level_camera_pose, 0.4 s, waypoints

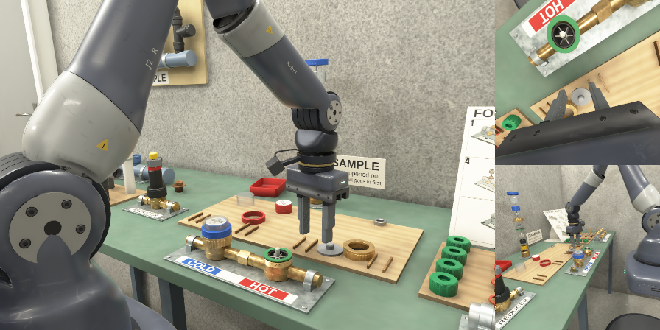R 116 279 620, -1 100 -1, -63 0 77, 44. Base. Camera 340, -1 23 97, 100 4 0
R529570405499600499437500577044 B500500500

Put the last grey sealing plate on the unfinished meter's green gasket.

R537573410499600500471500596030
